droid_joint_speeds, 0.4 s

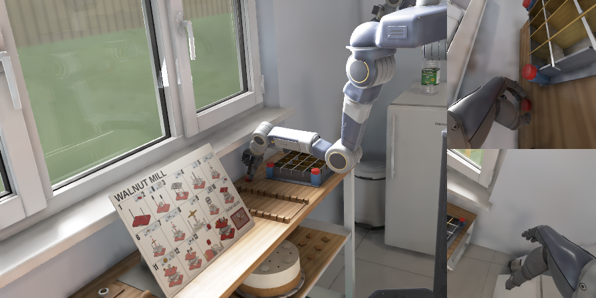R joints 75 84 -49 100 77 -96 18, 460 -374 422, 0 0 -100, 100 0 0, 96, tips 15 -12 123, 21 106 124, 4 106 125, -13 107 122, -28 104 102. L joints -4 23 15 70 17 -56 -69, 602 217 30, 27 27 -93, -70 71 0, 38, tips 15 -20 125, 24 -74 126, 6 -73 125, -10 -40 66, -21 -39 60. Torso joints 616. Base. Camera -590 1290 706, 74 -59 -33, -65 -75 -10

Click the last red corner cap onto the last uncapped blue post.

[0.00, 0.00, 0.00, 0.00, 0.00, 0.00, 0.00, 0.00, 0.000, 0.000, 0.000, 0.000, 0.000, 0.000, 0.000, 0.000, 0.000, 0.000, 0.000, 0.000, 0.000, 0.000, 0.000, 0.04, 0.10, 0.00, -0.20, 0.02, 0.09, -0.07, 0.61, 0.000, 0.000, 0.000, 0.000, 0.000, 0.000, 0.000, 0.000, 0.000, 0.000, 0.000, 0.000, 0.000, 0.000, 0.000, 0.000, 0.000, 0.000, 0.000]
